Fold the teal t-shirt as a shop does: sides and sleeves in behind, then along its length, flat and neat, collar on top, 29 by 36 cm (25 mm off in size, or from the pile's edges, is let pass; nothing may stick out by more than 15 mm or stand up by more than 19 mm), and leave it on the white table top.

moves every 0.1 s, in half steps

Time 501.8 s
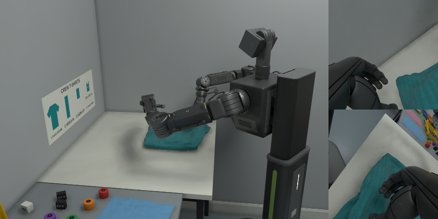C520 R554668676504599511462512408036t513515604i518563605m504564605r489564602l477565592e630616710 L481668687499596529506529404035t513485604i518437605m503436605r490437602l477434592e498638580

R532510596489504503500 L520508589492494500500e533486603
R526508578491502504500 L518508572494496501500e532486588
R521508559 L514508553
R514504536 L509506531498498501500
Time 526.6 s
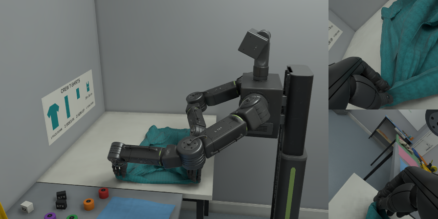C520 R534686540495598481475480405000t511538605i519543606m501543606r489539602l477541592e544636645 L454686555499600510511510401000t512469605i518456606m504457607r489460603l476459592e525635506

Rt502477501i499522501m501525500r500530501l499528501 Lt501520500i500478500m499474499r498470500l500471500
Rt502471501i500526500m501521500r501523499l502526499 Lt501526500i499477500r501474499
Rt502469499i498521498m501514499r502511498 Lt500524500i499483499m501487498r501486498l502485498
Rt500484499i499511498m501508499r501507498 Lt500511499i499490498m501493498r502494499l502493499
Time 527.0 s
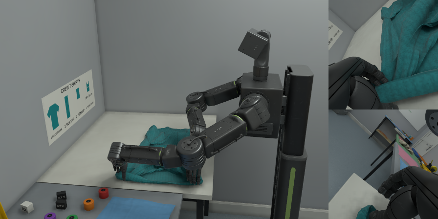C520 R534686540495598481475480405040t513514605i519567606m503566606r489567603l476570593e544636645 L454686555499600510511510401043t513489605i518434606m503433606r488431603l476431592e525635506

Rt500494499i499504499l501503499 Li500495499
Lm500497500
Li500499500
hold
Lt500499500
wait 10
L503498503
hold
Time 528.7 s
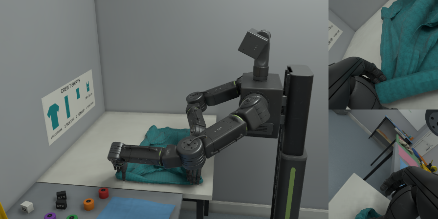C520 R534686540495598481475480405050t513508604i518571605m503571605r489571602l477573592e544636645 L454686555499600510511510401050t513492604i517429605m504429605r489429602l477428592e525635506

hold
hold
R502490500 L502490500
R502482499e500504498 L502480499
R503468497e502508499 L501466496
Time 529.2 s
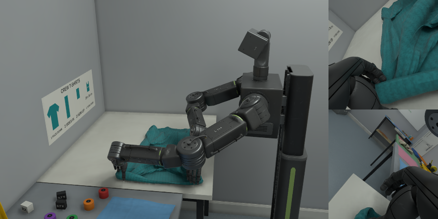C520 R534685540495598481475480405050t513508604i518571605m503571605r489571602l477573592e544635645 L454685555499600510511510401050t513492604i517429605m504429605r489429602l477428592e525635506

R503456495e504514499 L501454494
R500446498e504510499 L501444494
R501438502e500498502 L503436497502500500500
R502434509 L506434499504502501500
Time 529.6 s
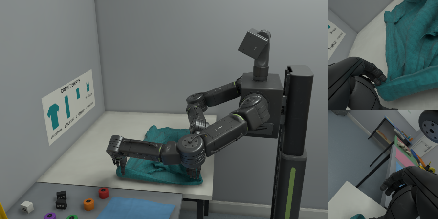C520 R534677539495598481475480405050t513508604i518571605m503571605r489571602l477573592e544637645 L454677554499600510511510401050t513492604i517429605m504429605r489429602l477428592e525632504

R502434517 L507432504
R502434527 L511432507504504499500e500474492
R502436535e490450535 L514434512504504499500e500474492
R502442542e491448537 L516440512506502499500
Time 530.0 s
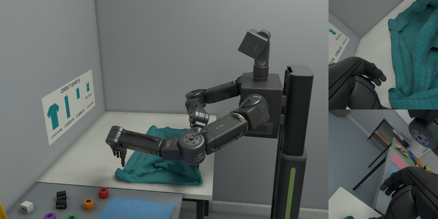C520 R533667543494598481475480405050t513508604i518571605m503571605r489571602l477573592e543632648 L455667555499599512510512401050t513492604i517429605m504429605r489429602l477428592e525628502

R502450542 L516450512504502501500
R503460538 L514460512504502501500
R503470530 L512470511
R504480519
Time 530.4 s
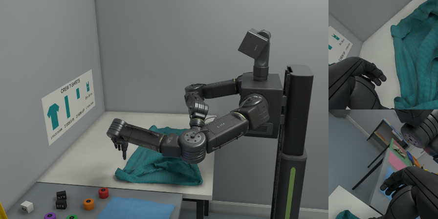C520 R533660548494598481475480405050t513508604i518571605m503571605r489571602l477573592e542626654 L457660556498599514509514401050t513492604i517429605m504429605r489429602l477428592e525626500

R502490511
R503496505
hold
hold
hold
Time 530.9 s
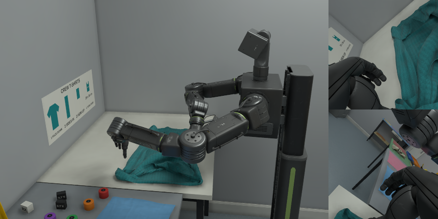C520 R533659550495598481475480405050t513508604i518571605m503571605r489571602l477573592e542625655 L457659557498599515509515401050t513492604i517429605m504429605r489429602l477428592e525626500

R505500503 L511502507500498500500t500496500i500503500m500503500r500503500l500501500
R507500506502500499500 L520508513498496500500t500491500i500509500m500509500r500508500l500507500
R510500511 L532516522498494500500t500488500i500512500m500512500r500512500l500511500
R513498513504500499500 L542522531496490499500t500497500i500502500m500501500r500506500l500506499
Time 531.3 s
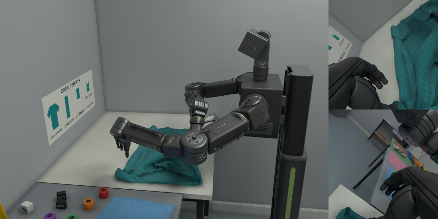C520 R534659551495598482475481405050t513508604i518571605m503571605r489571602l477573592e542625656 L460660559498599514511514402032t513483604i517439605m504438606r489438603l477436592e526626498

R517498516504500499500 L555532538496488499500t501486498i500506499m500503499r500505500l500505499
R520498519506500499500 L563538544494484499500t500499500i500503500m500504500r500503500l500501500
R522498520507500498500 L570542550494484499500t500498500m500505500l500503500
R522498520507500498500 L572542550494484499500t499501500i500501500m500501500
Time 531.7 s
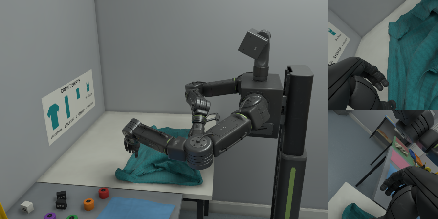C520 R536659553496599484475484405050t513508604i518571605m503571605r489571602l477573592e542624658 L468666565498599511518511402025t513479604i517441605m504441605r489441603l477438592e530628494

R522498520507500498500 L574544551494484499500t501485496i500507498m500503498e514504483
R522498520507500498500 L572542550494484499500t500500501i500501500m500501500
R520500519507500498500 L569540547494484499500t500496500i500503500m500503500
R518500519 L560534541496486499500t499508502i500497501m500500501
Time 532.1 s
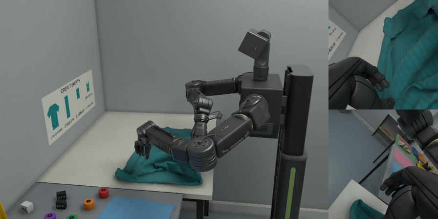C520 R540659557497599488475488404050t513508604i518571605m503571605r489571602l477573592e542623659 L480674574498600506528507404018t513474604i517445605m504443605r489442603l477440592e532629491

R515500514504500499500 L547526534496488499500
R512498511 L537520525
R509498506 L523512516
L512506509500498500500
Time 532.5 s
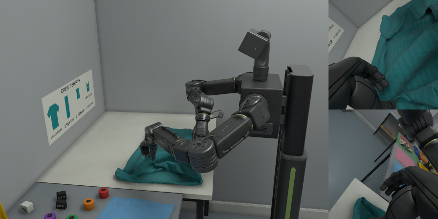C520 R541659559497599490475490404050t513508604i518571605m503571605r489571602l477573592e543622660 L485677577498600505532505406024t512479604i517443605m504443605r489442603l477440592e533630491

hold
hold
L504498501
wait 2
L504502499498502500500
L506508499498504500500
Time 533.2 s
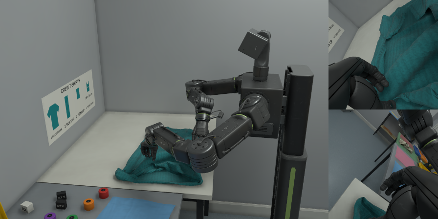C520 R541659559497599490475490404050t513508604i518571605m503571605r489571602l477573592e543622660 L485677577498600505533505406024t512479604i517443605m504443605r489442603l477440592e533630491

L509516498498510500500
L511522497498512500500
L511528497498514500500
L509534496498512500500
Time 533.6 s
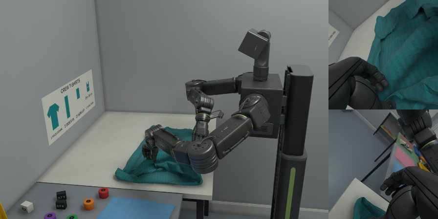C520 R541659559497599490475490404050t513508604i518571605m503571605r489571602l477573592e543622660 L486681577499600504527504404024t512479604i517443605m504443605r489442603l477440592e533631492

L507534498498508500500
L506532499
L506526501
L503520503
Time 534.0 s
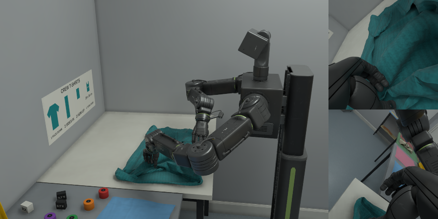C520 R541659559497599490475490404050t513508604i518571605m503571605r489571602l477573592e543622660 L487686576499600503524503403024t512479604i517443605m504442605r489442603l477440592e533633492

hold
L501506502
hold
hold
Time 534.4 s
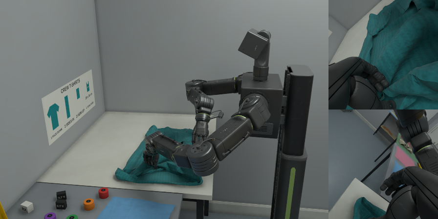C520 R541659559497599490475490404050t513508604i518571605m503571605r489571602l477573592e543622660 L487688577499600503524503403024t512479604i517443605m504442605r489442603l477440592e533634493

hold
Lt500497500i500502500m500503500r500504500l500503500
Lt500495500i500504500m500505500r500506500l500505500
Lr500506500l500505500
Lt500496500i500504500m500505500r500506500l500505500
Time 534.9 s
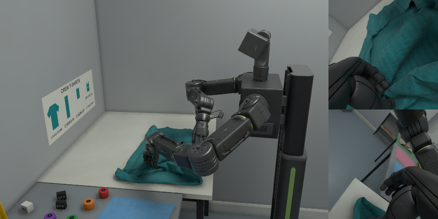C520 R541659559497599490475490404050t513508604i518571605m503571605r489571602l477573592e543622660 L487688577499600503524503403018t512476604i517445605m504446605r489446603l477443592e533634493

Lt500496500i500504500m500505500r500506500l500505500
Lt500496500i500504500m500505500r500506499l500505500
Lt500496500i500504500m500505500r500506499l500505500
Lt500496500i500505500m500505500r500506500l500505500
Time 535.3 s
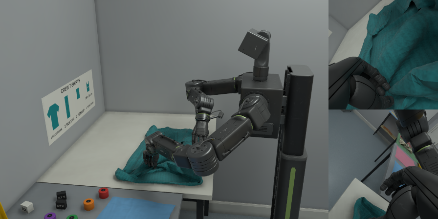C520 R541659559497599490475490404050t513508604i518571605m503571605r489571602l477573592e543622660 L487688577499600503524503403007t513471604i517450605m504452605r489454602l476450592e533634493

Lt500496500i500505500m500505500r500505500l500505500
Lt500496500i500505500m500505500r500505500l501505500
Lt500495500i500505500m500505500r500505500l501505500
Lt500495500i500505500m500506500l501505500
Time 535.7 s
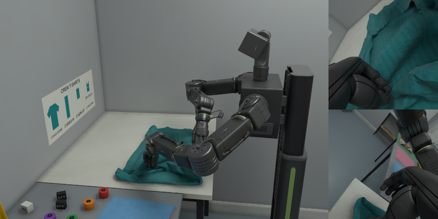C520 R541659559497599490475490404050t513508604i518571605m503571605r489571602l477573592e543622660 L487688577499600503524503403000t513467605i517455606m504458606r489460602l477456592e533634492

Lt500495500i500506499l500504500
Lt500494499i500506498
Lt501491497i500505498m500503498
Lt502479491i499511495m500506496
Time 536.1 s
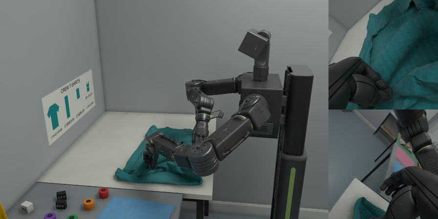C520 R541659559497599490475490404050t513508604i518571605m503571605r489571602l477573592e543622660 L487688577499600503524503403000t512464605i518459605m503461606r489462602l477460592e533634493

Lt504469483i498517492m501510494
Lt505467480i496519490m502510494
Lt505471483
Lt505474484
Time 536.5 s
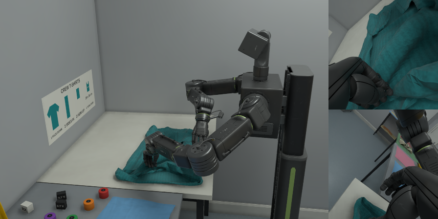C520 R541659559497599490475490404050t513508604i518571605m503571605r489571602l477573592e543622660 L487688577499600503524503403000t511454601i518461604m502462605r489462602l477460592e533634493

hold
hold
Lt506477485
hold
Li497516491
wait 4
L502490499
L499480496
L496466491502500500500
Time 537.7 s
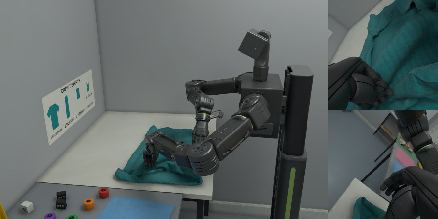C520 R541659559497599490475490404050t513508604i518571605m503571605r489571602l477573592e543622660 L487686576499600503524503403000t511453601i518462604m502462605r489462602l477460592e533634492

L491454486504500501500
L487444478506500501500
L482436471
L478434464506500501500
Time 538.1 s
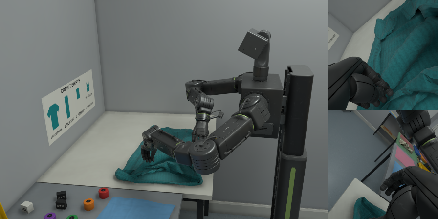C520 R541659559497599490475490404050t513508604i518571605m503571605r489571602l477573592e543622660 L485678573499600506524506403000t511453601i518462604m502462605r489462602l477460592e534631490

L477436459506500501500t502510503i500497501m501496500r500496500l500497500
L475442459t501510504i500496500l500496500
L477450459504502501500i501497500
L479460466t500506503i501500500m500499500
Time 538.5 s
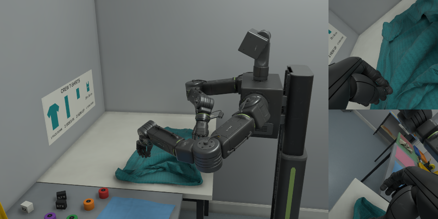C520 R541659559497599490475490404050t513508604i518571605m503571605r489571602l477573592e543622660 L480669566498600509523509403000t512455602i519458604m503459605r489458602l477456592e536627487

L484470473502500500500t499506502e501484494
hold
Lt498507501m500499500
L500496498i501500500
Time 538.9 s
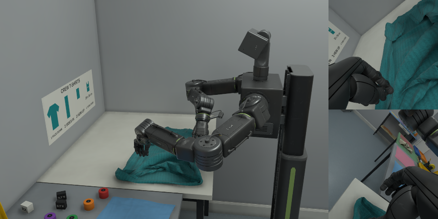C520 R541659559497599490475490404050t513508604i518571605m503571605r489571602l477573592e543622660 L479666563498600509524510403000t512455601i520459605m503460605r489458602l477456592e537625486

hold
Lt498505501i501500500m500499500
hold
R501500502t500504500i500496500m500497500r500497500l500497500 L502498500
R495500505t500506500i500494500m500495500r500495500l500495500 L492496500502498500500t497511503i501495502m499494502r500495500l499495501
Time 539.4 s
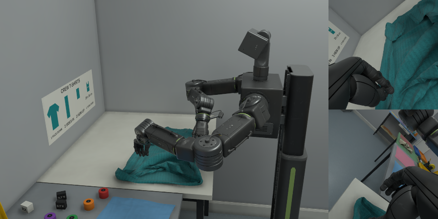C520 R541659559497599490475490404047t513510604i518569605m503570605r489570602l477571592e543622660 L478666563498600509524510403000t512456601i521459605m503460604r489458602l477456592e537625486

R484500506502500500500r500495500 L482496500t497522503i501485503m499484502r500488501l499488501
R471502509t499505500i500495500m500495500r500495500l500496500 L465494500502494500500t497529503i501476503m500478503r500480500l500483500
R460506513504500499500t500503500i500499500m500499500r500496500l500496500 L452492501501492502500t497525501i499482500m500483500
R449510516t501513498i500493499m500497499l500497500 L438488500503488503500t500514500i499488499m501490499r500491499l501490499
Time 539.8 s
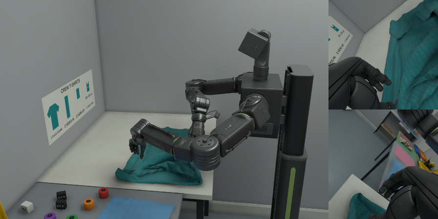C520 R536659560498600492475491404037t513515604i517564605m503565605r489564602l477565592e543622661 L472665563497599511527511404030t509483604i521440608m502440606r489439603l476440592e535626487

R440514518504500499500t500501500i500499500m500499500 L432488500505486503500t501505500i499494498r500495499l501494499
R434518519504500499500t501512497i500493499m500495499 L431488498506484501500i498497498r500498500
R434520519504500499500t499495501i500502501m500499501 L435492497504484501500t502500501
R434522519506500499500 L441494498503484503500
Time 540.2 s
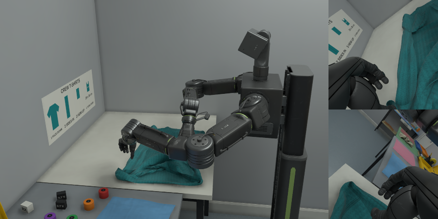C520 R525662563499600494475494403027t513521604i517560605m503562605r490563602l477565592e543622662 L461664562496599513534514407036t511486604i519436606m503437605r489436602l477435591e531627492

R433526521506500499500i500503501 L447494498501486502500i499500500
R431530522506500499500 L453496499501488502500
R429536522506500499500 L457496500500490502500t501499500
R429540522506500499500e496510481 L461498501500490502500i500501500
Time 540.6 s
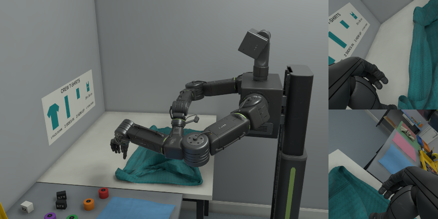C520 R514668566500600498475498403034t512516605i518562605m503563606r490563602l477565592e543624660 L453664561494599514540515410036t512485604i518436606m503437605r489436602l477435591e528627497

R435544521508500500500 L465498502500490502500t501499500i499501499
R448548518508500500500 L471498499500490502500
R461552515506500499500 L482498500500490500500
R477558511506500499500 L490498500
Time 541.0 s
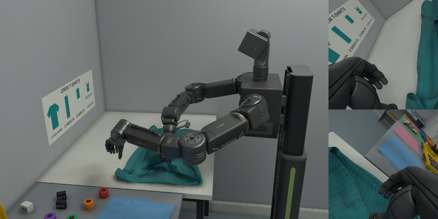C520 R505676568501600502475502403034t512516605i518562605m503563606r489563602l477565592e543626657 L448664561493599513545515412035t512485604i517437605m503437605r489436602l477435591e526627500

R490562508
R499562504504500499500
R501558504
R503550503
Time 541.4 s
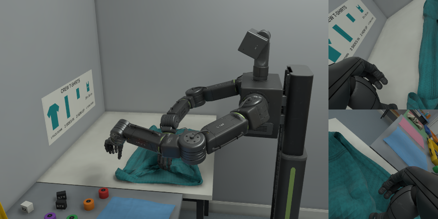C520 R504686569501600504475504403034t512516605i518562605m503563606r489563602l477565592e543631655 L448664561493599513546515412035t512485604i517437605m503437605r489436602l477435591e525627500

R503538503502500500500
R504524501
hold
hold
